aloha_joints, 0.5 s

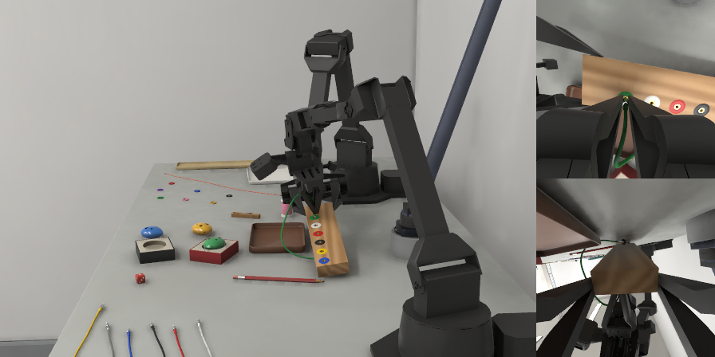R joints 52 16 149 138 68 -162, 190 -99 73, -2 98 -18, -99 1 14, 60. L joints 70 33 68 12 71 73, 205 -48 87, -14 -20 -97, -13 98 -18, 6. Camera 333 1450 527, -2 -97 -24, -100 3 -2
[1.221, 0.584, 1.192, 0.216, 1.232, 1.277, 0.09, 0.908, 0.277, 2.603, 2.412, 1.187, -2.824, 0.91]

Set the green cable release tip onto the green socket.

[1.222, 0.584, 1.183, 0.216, 1.240, 1.278, 0.02, 0.908, 0.277, 2.603, 2.412, 1.187, -2.824, 0.84]
